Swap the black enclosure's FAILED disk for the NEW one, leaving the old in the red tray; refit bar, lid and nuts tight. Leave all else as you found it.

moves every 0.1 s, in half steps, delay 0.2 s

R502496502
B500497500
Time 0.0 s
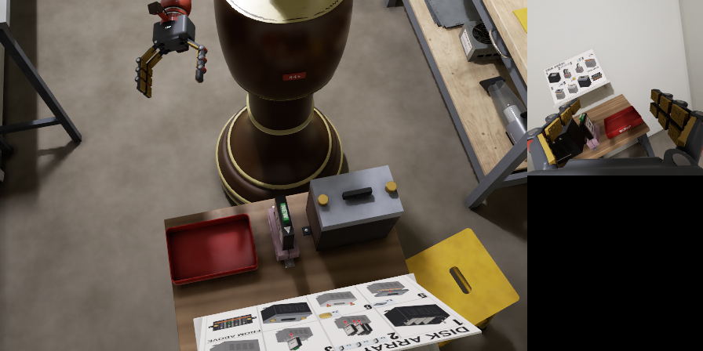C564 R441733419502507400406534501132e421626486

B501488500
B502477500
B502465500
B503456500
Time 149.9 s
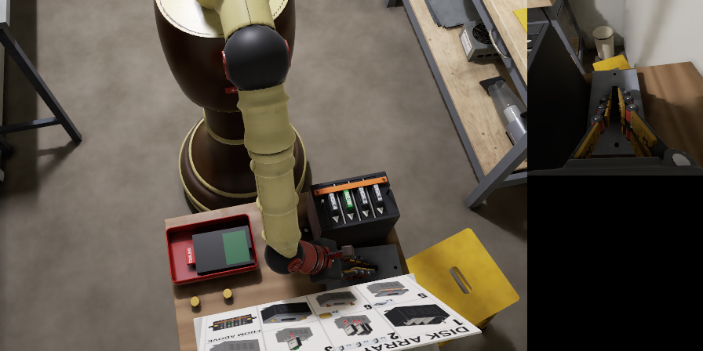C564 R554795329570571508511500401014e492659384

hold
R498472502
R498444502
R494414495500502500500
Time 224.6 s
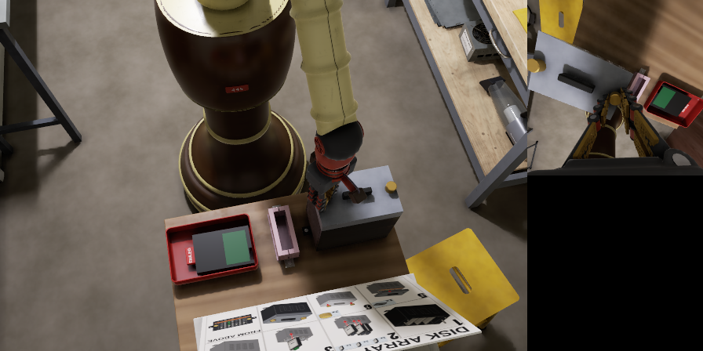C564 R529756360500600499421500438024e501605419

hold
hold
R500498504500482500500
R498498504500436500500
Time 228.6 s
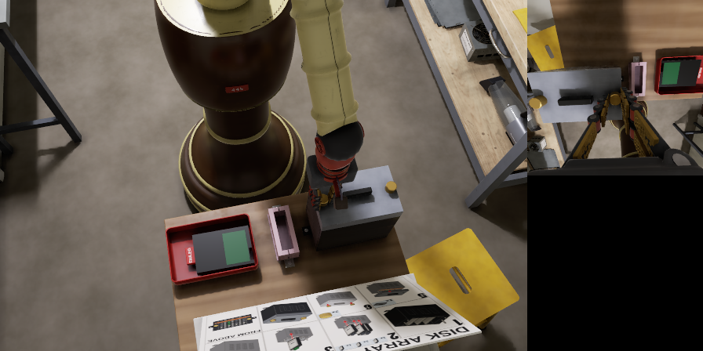C564 R529757360500600500400500494023e501605419

R496496504500632502500
R496496504500632502500
R496496504500632502500
R496496504500630502500
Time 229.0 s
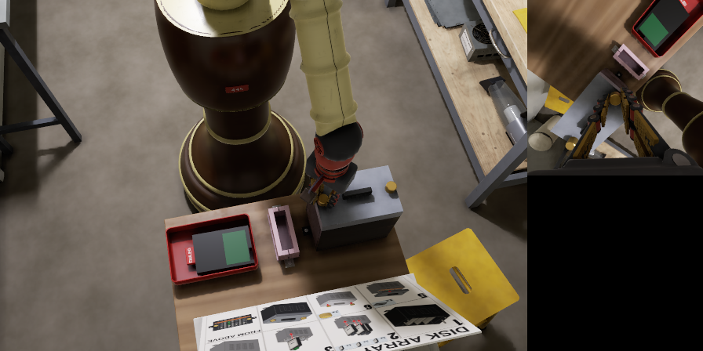C564 R529757360501600500432500574023e501605419

R496496504500630502500
R496496504500632502500
R496496504500632502500
R496496504500632500500
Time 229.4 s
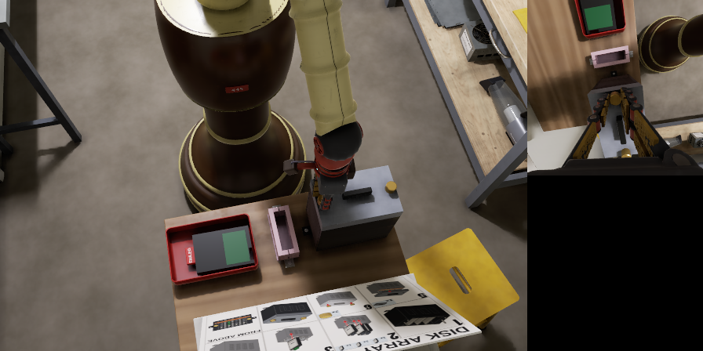C564 R529757360500600500504500600023e501605419

R496496504500630500500
R498496504500632500500
R498496504500632500500
R498496504500632500500
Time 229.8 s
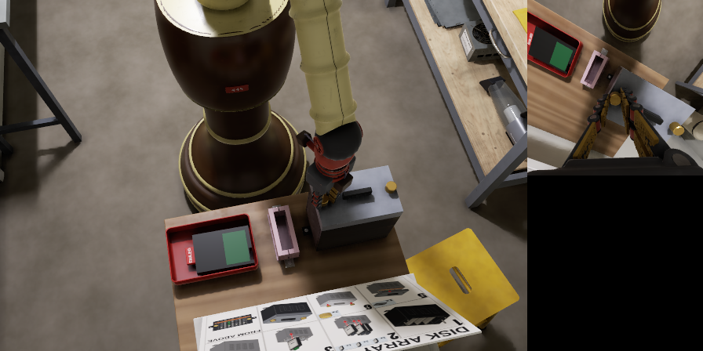C564 R529757360500600500581500559023e501605419

R498496504500630500500
R498496504500630500500
R498496502500630500500
R498496502500630500500
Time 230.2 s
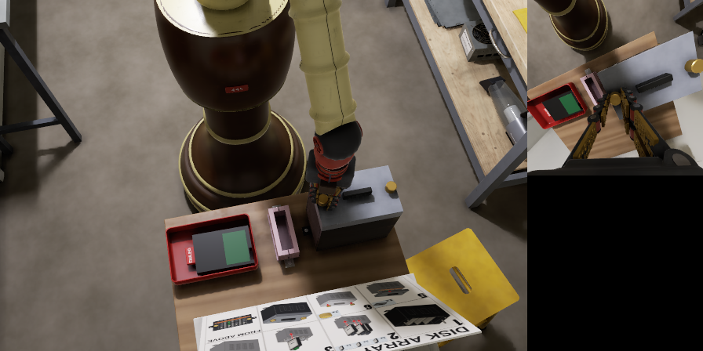C564 R529757360501600499596499473023e501605419

R498496502500630500500
R498496502500630500500
R498496502500630502500
R498496502500630502500
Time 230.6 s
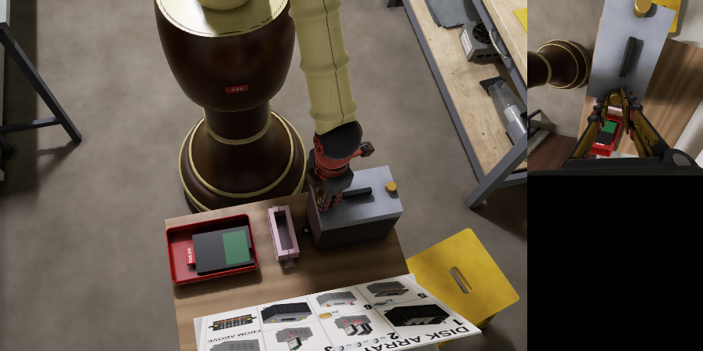C564 R529757360501600499538499408023e501605419

R496496502500630500500
R496496502500630500500
R496496502500612500500
R496496502500566502500
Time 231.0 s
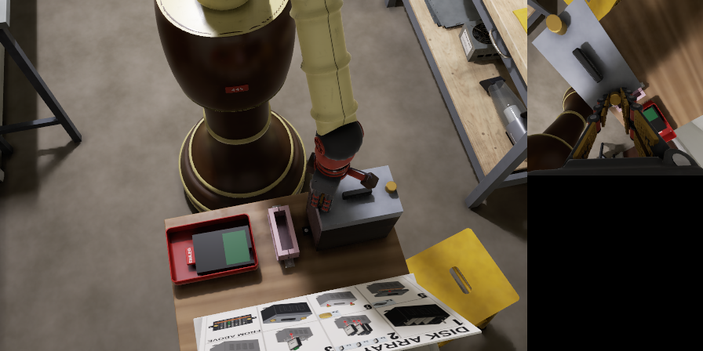C564 R529757360500600500442500418023e501605419

hold
hold
hold
R498496502500500500500
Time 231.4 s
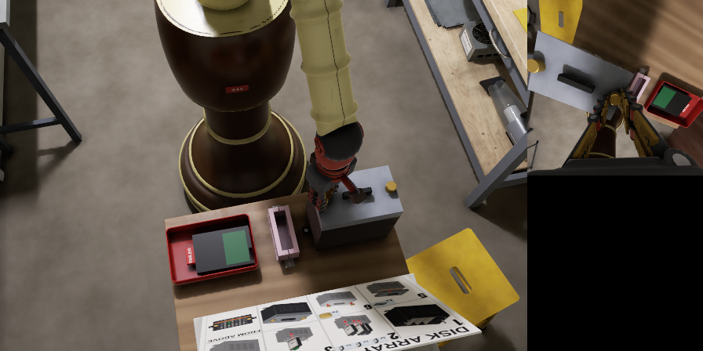C564 R529757360500600500421500439023e501605419

hold
hold
hold
R498496502500500500500
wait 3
R498496502500500500510
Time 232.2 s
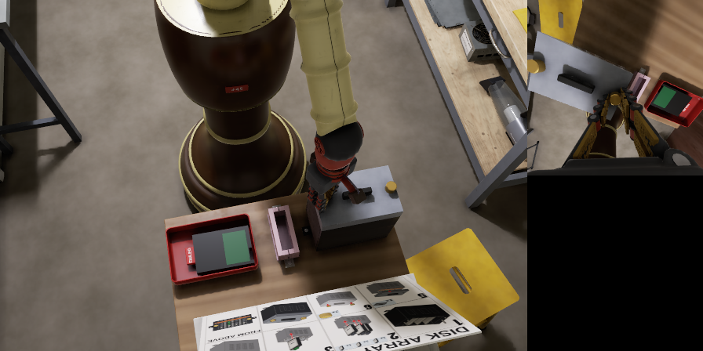C564 R529757360500600500421500439023e501605419

hold
hold
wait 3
R498498502500494500500
R498498502498454500500
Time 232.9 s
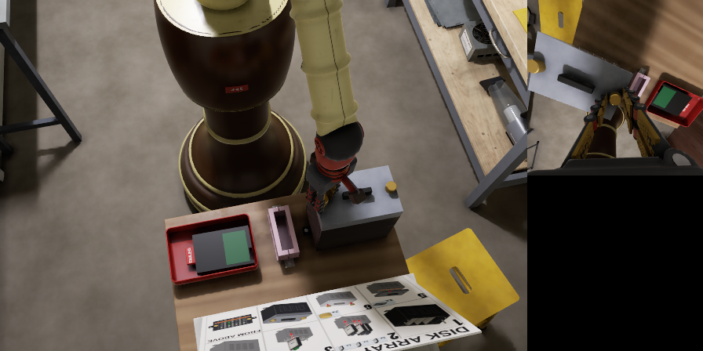C564 R529757360500600500421500439034e501605419

R496496502498406500500
R496496504500376500500
R496496504502370500500
R498496502502370498500
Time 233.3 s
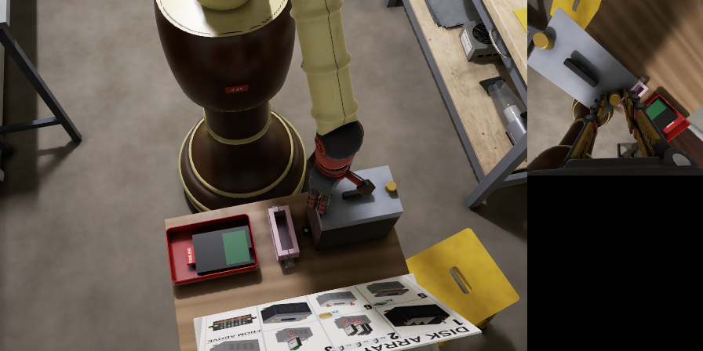C564 R529757360500600499462499407033e501605419

R498496500500370498500
R498496502500370498500
R498498504500370500500
R498496502500370500500
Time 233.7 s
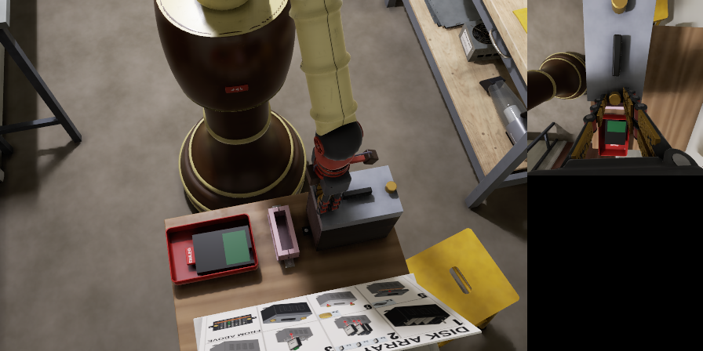C564 R529757360500600500549499413033e501605419

R498496502500370498500
R498496502500370498500
R496498502500370500500
R496498502500370500500
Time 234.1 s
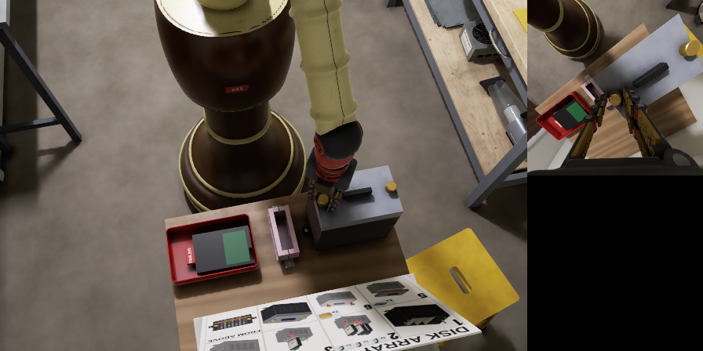C564 R529757360501600500599499484033e501605419

R498496502500370500500
R498496502500370500500
R498496502500370500500
R498496502502370500500
